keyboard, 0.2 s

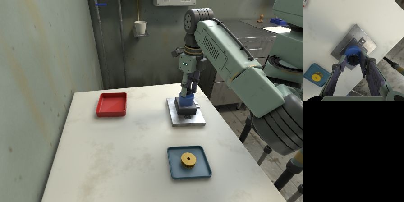R 143 362 561, 0 100 0, 69 0 72, 38. Base. Camera 1340, 1 60 80, 100 -1 0

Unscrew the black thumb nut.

> r1 e1
